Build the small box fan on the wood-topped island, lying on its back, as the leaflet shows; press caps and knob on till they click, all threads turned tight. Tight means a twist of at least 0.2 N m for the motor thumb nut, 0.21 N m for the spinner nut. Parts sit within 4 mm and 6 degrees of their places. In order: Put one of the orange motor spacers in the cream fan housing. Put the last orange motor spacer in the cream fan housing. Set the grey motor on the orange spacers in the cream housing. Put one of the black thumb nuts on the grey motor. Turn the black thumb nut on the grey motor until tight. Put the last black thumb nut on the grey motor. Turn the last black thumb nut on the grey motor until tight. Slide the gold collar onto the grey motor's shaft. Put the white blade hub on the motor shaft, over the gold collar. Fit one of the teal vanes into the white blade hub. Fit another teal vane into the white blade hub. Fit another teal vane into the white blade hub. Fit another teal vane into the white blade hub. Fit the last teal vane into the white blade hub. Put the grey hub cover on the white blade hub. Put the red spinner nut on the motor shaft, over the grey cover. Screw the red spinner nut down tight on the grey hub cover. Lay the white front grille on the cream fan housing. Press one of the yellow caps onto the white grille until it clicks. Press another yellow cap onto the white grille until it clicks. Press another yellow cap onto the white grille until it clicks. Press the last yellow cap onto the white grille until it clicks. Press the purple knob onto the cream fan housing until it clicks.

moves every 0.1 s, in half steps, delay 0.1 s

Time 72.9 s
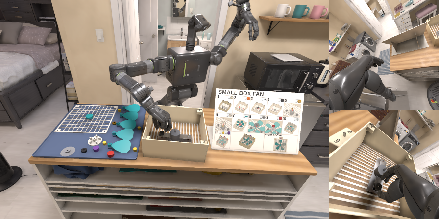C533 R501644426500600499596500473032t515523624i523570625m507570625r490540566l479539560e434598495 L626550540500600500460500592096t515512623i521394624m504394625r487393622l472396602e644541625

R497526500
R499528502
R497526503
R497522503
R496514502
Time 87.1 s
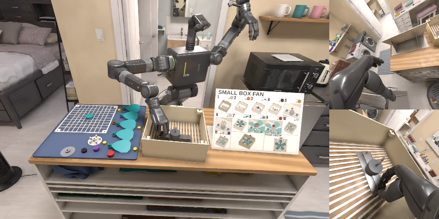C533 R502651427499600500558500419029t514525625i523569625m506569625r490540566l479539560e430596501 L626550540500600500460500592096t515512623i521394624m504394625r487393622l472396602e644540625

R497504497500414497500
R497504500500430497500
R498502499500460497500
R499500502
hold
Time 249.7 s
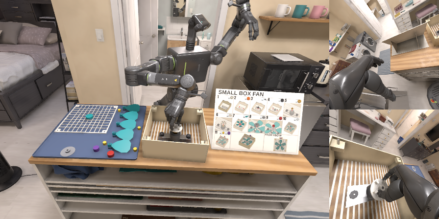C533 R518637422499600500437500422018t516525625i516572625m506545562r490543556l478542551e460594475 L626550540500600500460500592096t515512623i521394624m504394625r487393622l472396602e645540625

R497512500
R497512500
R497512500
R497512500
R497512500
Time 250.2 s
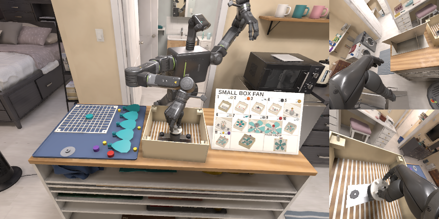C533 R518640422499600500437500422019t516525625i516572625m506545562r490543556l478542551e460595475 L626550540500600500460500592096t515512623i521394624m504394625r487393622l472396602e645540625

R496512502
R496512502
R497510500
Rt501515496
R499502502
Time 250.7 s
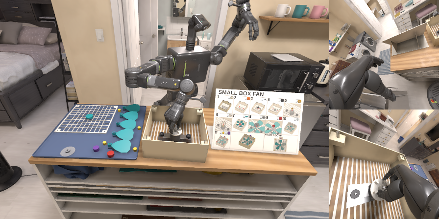C533 R518642422499600500437500422019t516525625i516572625m506545562r490543556l478542551e460596475 L626550540500600500460500592096t515512623i521394624m504394625r487393622l472396602e645540625

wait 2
Rt500508499i500493499
Rt501500500i500499500
Rt500499500i500501500
R496498502t500498500i500501500
R496482502t500498500i500502500
R494462500t500497500i500502500
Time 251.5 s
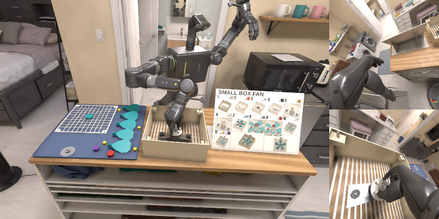C533 R518642422499600500437500422021t515523625i515574626m506545562r490543556l478542551e460596475 L626550540500600500460500592096t515512623i521394624m504394625r487393622l472396602e644540625

R489434498498498499500t500493500i500505500m500499504r500498503l500498503e504466501
R479420497498496499500t500494500i500503500m500499506r500497504l500499503e499464504
R451424492500490500500i500501500m500500507r500498507l501498506e476472516
R425444485500482500500t500499500i500499500m500500506l501499503e455488527
R392466474501476498500m500500505r500500504
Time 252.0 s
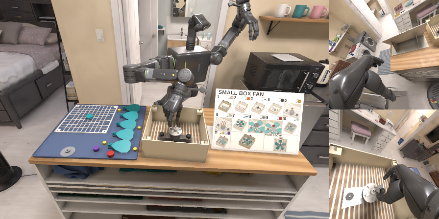C533 R512627421499600500441499419030t515516625i515578626m506544569r490540562l478540555e454590479 L626550540500600500460500592096t515512623i521394624m504394625r487393622l472396602e645540625

R369480470501470498500m500500504r500500502l500500502
R358494468500466500500r500500502
R356500470499464502500m500500501r500500502
R359510470497466500500l500500502
R362520469498466499500
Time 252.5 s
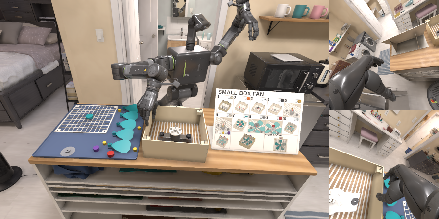C533 R481623414500600500464500407029t515516625i515577626m506544574r490540566l478540558e434595495 L626550540500600500460500592096t515512623i521394624m504394625r487393622l472396602e645540625

R360532468500466500500
R365540469500468500500
R371548472499470502500l501499500
R386554475497472500500
R417560483498480499500
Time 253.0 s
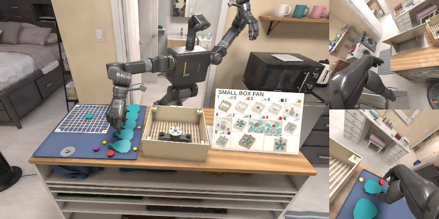C533 R452631407500600501488501401029t515516625i515577626m506544574r490540566l478539559e427598504 L626550540500600500460500592096t515512623i521394624m504394625r487393622l472396602e645540625

R445566489498488499500
R470558495500494500500
R486546498
R494524500
hold
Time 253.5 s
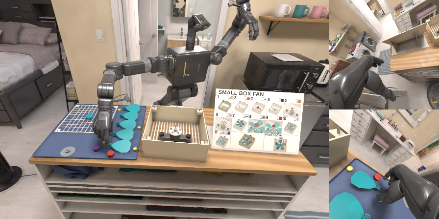C533 R440644404500600500498500400029t515516625i515577626m506544574r490540566l479539559e426600506 L626550540500600500460500592096t515512623i521394624m504394625r487393622l472396602e645540625

hold
R497502500
R497502500
R497506500500498500500t500506500i500494500
R497514500t500512500i500489500
R497522500t500504499i500496499
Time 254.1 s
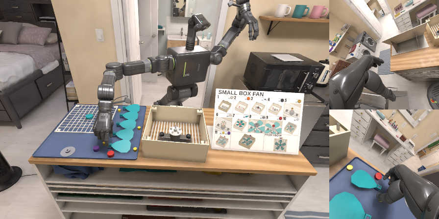C533 R440646404500600500499500400025t515519625i515574626m506544574r490540566l479539559e426600506 L626550540500600500460500592096t515512623i521394624m504394625r487393622l472396602e645540625

R497528500t501509498i501492498m500500498r500500498l500501498
R497528500t500503500i500496500m500500501r499500500l500501500
R497524500i499498501m500500501r500500501l500500501
R497518500t499498501i499501501r500500501
Rt500505499i500495499m500500499r500500499l500499500
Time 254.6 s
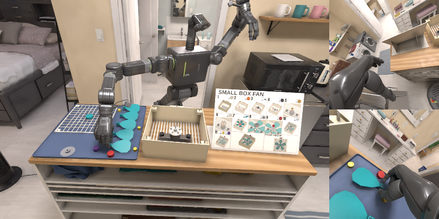C533 R440651404500600500499500400013t515527624i515566625m506544574r490540566l479539559e426601506 L626550540500600500460500592096t515512623i521394624m504394625r487393622l472396602e645540625

Rt500501500i500498500m499500500r500500499
Rt500504499i500495499m500500499l500500499
Rt500499500i500501500m500500501r500500501l501500500
Rt500501500i500498500
Rt499503501i500497501l500500501
hold
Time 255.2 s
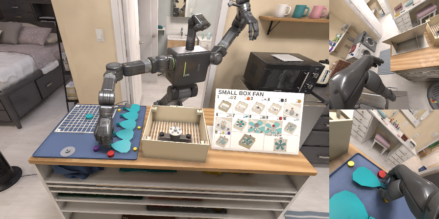C533 R440653404500600500499500400009t515529624i515564625m506543574r490540566l479539559e426601506 L626550540500600500460500592096t515512623i521394624m504394625r487393622l472396602e645540625

Rt500504500i501495500
Rt500506500i501494500
Ri500494500
Rt500503499i500496499r500500499
Rt502510496i502490495m500500497r500500497l501501498
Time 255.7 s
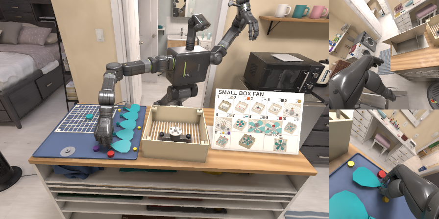C533 R440652404500600500499500400002t515534625i516558627m506543575r490540566l478539560e426601506 L626550540500600500460500592096t515512623i521394624m504394625r487393622l472396602e645540625

Rt502516494i503484493
Rt502517494i503483493m500500497r500500497l501500497
Rt502517494m500500497r500500497l501500497
Rm500500497r500500497
Rm500500497r500500497l500500498
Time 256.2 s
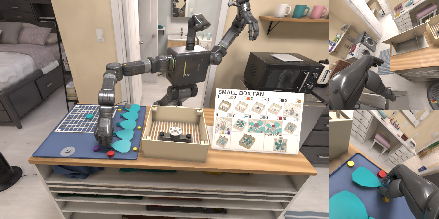C533 R440653404500600500499500400001t515535624i516557625m506544571r490540562l479539557e426601506 L626550540500600500460500592096t515512623i521394624m504394625r487393622l472396602e645540625

Rm500500497r500500497l500500498
hold
Rm500500497r500501497l500501498
R499494502
R499484502m500500497l500501498
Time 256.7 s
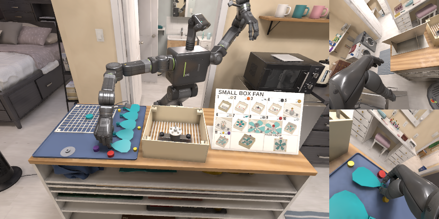C533 R440653404500600500499500400001t515535624i516557625m506544566r490540558l479540553e426601506 L626550540500600500460500592096t515512623i521394624m504394625r487393622l472396602e645540625

R499472502
R499464502m500501498r499501499l500501499
R503452503
R510434504500504500500
R527414505500510500500r500502499
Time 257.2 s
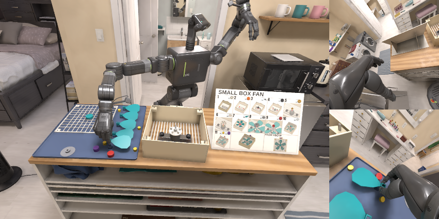C533 R440644404500600500499500400001t515535624i516557625m506545563r490541556l478542551e426600506 L626550540500600500460500592096t515512623i521394624m504394625r487393622l472396602e645540625

R550400509500518500500
R572398515500524500500
R589410520500532500500
R606434521500538500500
R623462523500544500500e547480437
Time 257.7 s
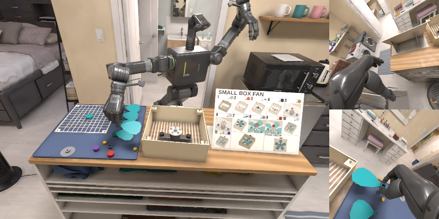C533 R456622407500600500480500402001t515535624i516557625m506545563r490543556l478542551e429598502 L626550540500600500460500592096t515512623i521394624m504394625r487393622l472396602e645540625

R632488525501546498500e559478432
R636504527501546498500
R635516528503546500500
R634524527502546501500
R631524527500546500500e612488420
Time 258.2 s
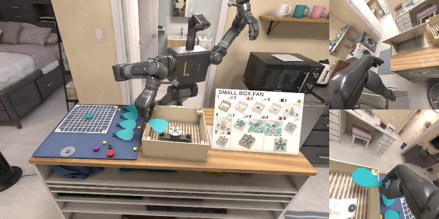C533 R492621413500600500442500419001t515535624i516557625m506545563r490543556l478542551e446594484 L626550540500600500460500592096t515512623i521394624m504394625r487393622l472396602e645540625

R629524526500546500500e616474431
R616524525501542498500e617462443
R601526522501536498500e606458458
R573536516500528500500e587468470
R546548511500518500500e562478480
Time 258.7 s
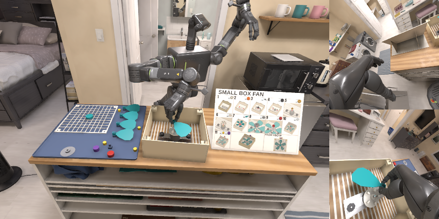C533 R519627418500600500419499442001t515535624i516557625m506545563r490543556l478542551e469586472 L626550540500600500460500592096t515512623i521394624m504394625r487393622l472396602e645540625

R522554506501510498500e540486490 Le507504495
R507548504e522492496
R499532502
R499516502
hold
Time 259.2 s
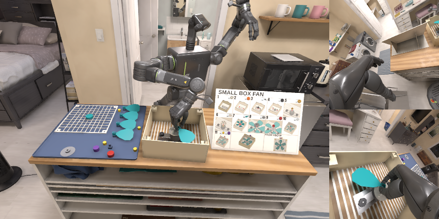C533 R522637419500600500416500445001t515535624i516557625m506545563r490543556l478542551e473585471 L626550540500600500460500592096t515512623i521394624m504394625r487393622l472396602e644540625

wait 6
R496498502
R495498503
hold
hold
hold
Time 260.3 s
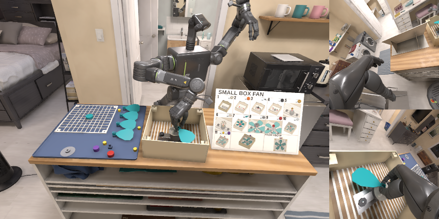C533 R522637419500600500416500445001t515535624i516557625m506545563r490543556l478542551e472585471 L626550540500600500460500592096t515512623i521394624m504394625r487393622l472396602e644540625

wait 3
R497500500500504500500
R500502497500508500500e527496494
R500506497500510500500e528488495
R498506499e524484497
R497506500
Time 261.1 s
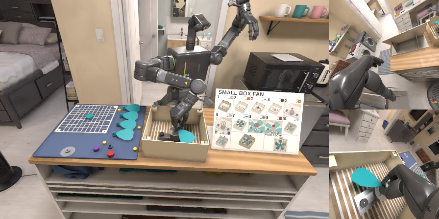C533 R523638418500600500414500450001t515535624i516557625m506545563r490543556l478542551e475583471 L626550540500600500460500592096t515512623i521394624m504394625r487393622l472396602e644540625

R496504502
R496508502
R496510502
R496512502
R496512502
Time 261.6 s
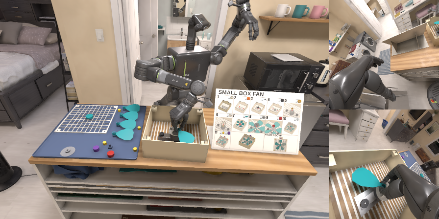C533 R523639418500600500414500450001t515535624i516557625m506545563r490543556l478542551e475584471 L626550540500600500460500592096t515512623i521394624m504394625r487393622l472396602e644540625

R496512502
R497512503
R497510503
hold
hold
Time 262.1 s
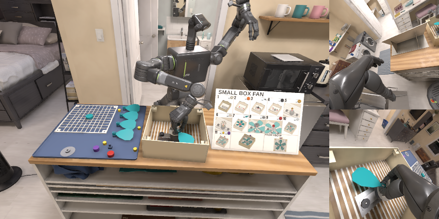C533 R522642418500600500414500450001t515535624i516557625m506545563r490543556l478542551e474585471 L626550540500600500460500592096t515512623i521394624m504394625r487393622l472396602e644540625

hold
Rt501512496i502487495
Rt501504499i501496499
Rt500499500i500501500
Rt500499500i500501500
Rt500498500i500502500
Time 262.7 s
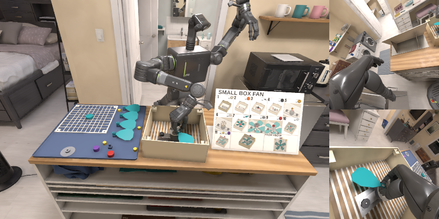C533 R522642418500600500414500450003t515533624i516559626m506545563r490543556l478542551e474585471 L626550540500600500460500592096t515512623i521394624m504394625r487393622l472396602e644540625

Rt500498500i499502500
Rt500495500i499506500m500500502r500499501l500499501
R497500500t500496500m500501504r500499502l500500503
Rm500499506r500498506l500499503
Rm500499503r500499504l501497504
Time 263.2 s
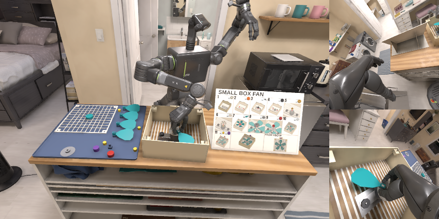C533 R522642418500600500414500450011t515528624i515564626m507545566r490542557l478541553e474585471 L626550540500600500460500592096t515512623i521394624m504394625r487393622l472396602e644540625

Rm500498505r500497504l501498504
Rm500499505r500498503l500500503
R496496502m500500505r500499503l500501503
R496480502l501500502
R495460503r500501502l501500501
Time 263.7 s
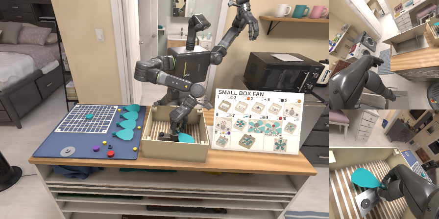C533 R522642418500600500414500450011t515528624i515565626m507543573r490539564l478540558e474585471 L626550540500600500460500592096t515512623i521394624m504394625r487393622l472396602e644540625

R486436504500496500500l501500501e501464508
R470422503500492500500e488450516
R442428505500480500500r500500501e454454529
R411448507500470500500e418478539
R379468511500460500500e386502554
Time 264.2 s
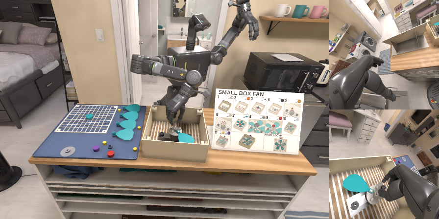C533 R516627419500600500418500442011t515528624i515565626m507544574r490540566l479539560e469577474 L626550540500600500460500592096t515512623i521394624m504394625r487393622l472396602e644540625

R362480512500454500500
R353490512500448500500
R352496511500446500500
R353508512500448500500
R356520512500450500500
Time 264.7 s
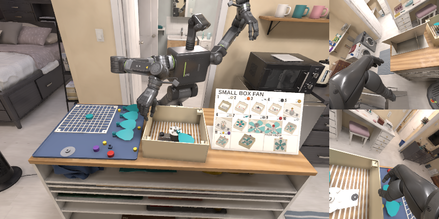C533 R483623422500600500448500415011t515528624i515565626m507544574r490540566l479539560e438585493 L626550540500600500460500592096t515512623i521394624m504394625r487393622l472396602e645540625

R356532512500450500500
R359540512499450502500
R368548511499452502500
R384552510499458502500
R414560507500470500500e487534542
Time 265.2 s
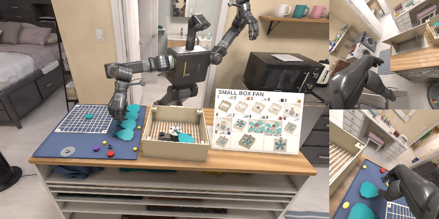C533 R450632425500600500486500401011t515528624i515565626m507544574r490540566l479539560e421603517 L626550540500600500460500592096t515512623i521394624m504394625r487393622l472396602e645540625

R442564505500480500500
R469558502
R485546502500494500500
R493526502
hold
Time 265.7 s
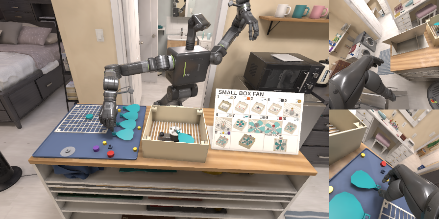C533 R440645426500600500499500400011t515528624i515565626m507544574r490540566l479539560e418609525 L626550540500600500460500592096t515512623i521394624m504394625r487393622l472396602e645540625

hold
hold
R498508499
R498518499
R498526499
R497528500
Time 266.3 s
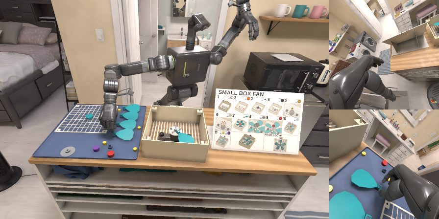C533 R440647425500600500499500400011t515528624i515565626m507544574r490540566l479539560e418609525 L626550540500600500460500592096t515512623i521394624m504394625r487393622l472396602e645540625

R497526500
R497522500
R499514502
hold
hold
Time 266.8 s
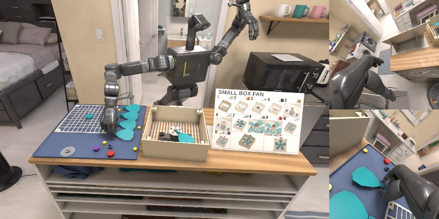C533 R440652425500600500499500400011t515528624i515565626m507544574r490540566l479539560e418609526 L626550540500600500460500592096t515512623i521394624m504394625r487393622l472396602e645540625

hold
Rt500505500i500494500
hold
Rt500505500i501493500
Rt500504500i501493500
Rt500504500i501493500
Rt501503499i501495498
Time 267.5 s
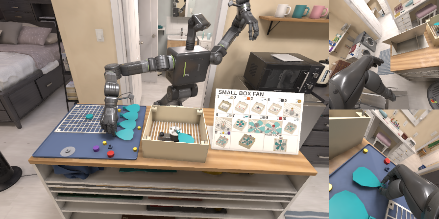C533 R440652425500600500499500400003t515533625i516558627m507544574r490540566l479539560e418609526 L626550540500600500460500592096t515512623i521394624m504394625r487393622l472396602e645540625

Rt501509497i502489496m500500498r500501498l500500498
Rt502516494i503484492m500500497r500500497
Rt502517494i503482493m500500497r500500497l500500497
Ri503483493m500500497r500500497
Rm500500497r500500497l501500498
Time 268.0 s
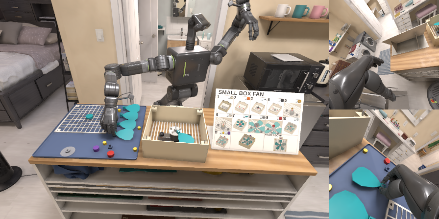C533 R440652425500600500499500400001t515535624i516557626m507544571r490540563l479539557e418609526 L626550540500600500460500592096t515512623i521394624m504394625r487393622l472396602e645540625

Rm500500497r500500497l501501498
Ri502482493m500500497r500500497l501501498
R497498500t502515495m500500497l500500498
R497488500m500500497r500501497l500500498
R497476500
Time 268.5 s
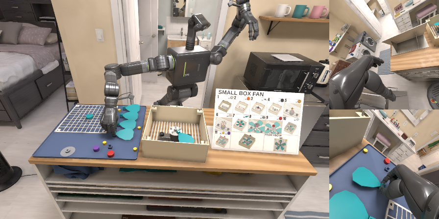C533 R440652425500600500499500400001t515535624i516557626m507544566r490540559l479540554e418609526 L626550540500600500460500592096t515512623i521394624m504394625r487393622l472396602e645540625

R499466502m500500497l500501498
R502458501
R509440502i503483493m500501498r499501499
R520422502498498499500e507492477
R541404502500496500500e512484462
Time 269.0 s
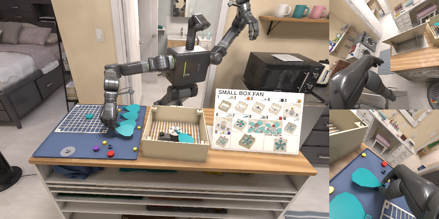C533 R441643425500600500499500400001t515535624i516557626m507544563r490541557l479541552e418608525 L626550540500600500460500592096t515512623i521394624m504394625r487393622l472396602e645540625

R562396502500494500500r500502499l500501499
R584410502500492500500
R597436502500492500500
R612466503500490500500
R628488503500488500500
